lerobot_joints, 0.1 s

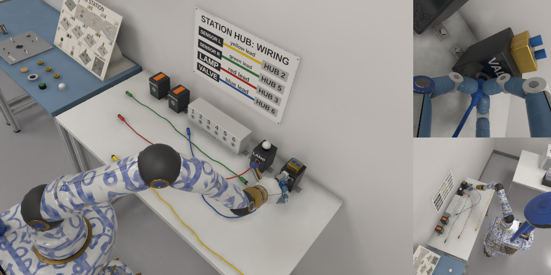R joints 47 53 11 92 -56 -32 86, 679 -344 49, 90 -9 -43, 13 -88 46, 9, tips 0 -15 131, 8 5 132, -11 8 132. Torso joints 537. Base. Camera -16 -563 970, 53 43 -73, 68 -73 6
{"j1.pos": 46.8, "j2.pos": 52.7, "j3.pos": 10.7, "j4.pos": 91.6, "j5.pos": -55.8, "j6.pos": -32.5, "j7.pos": 85.8, "grip.pos": 6, "thumb_x.pos": 0.0, "thumb_y.pos": -14.7, "thumb_z.pos": 131.3, "index_x.pos": 8.1, "index_y.pos": 4.6, "index_z.pos": 131.9, "middle_x.pos": -11.0, "middle_y.pos": 7.7, "middle_z.pos": 132.1, "t1.pos": 537.4, "forward.pos": 0.0, "left.pos": 0.0, "turn_left.pos": 0.0}

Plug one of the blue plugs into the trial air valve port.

{"j1.pos": 46.3, "j2.pos": 53.4, "j3.pos": 11.0, "j4.pos": 90.1, "j5.pos": -55.7, "j6.pos": -32.0, "j7.pos": 86.1, "grip.pos": 0, "thumb_x.pos": -1.0, "thumb_y.pos": 2.9, "thumb_z.pos": 116.8, "index_x.pos": 0.0, "index_y.pos": -0.3, "index_z.pos": 126.5, "middle_x.pos": 7.8, "middle_y.pos": -11.5, "middle_z.pos": 108.8, "t1.pos": 537.5, "forward.pos": 0.1, "left.pos": 0.0, "turn_left.pos": 0.0}
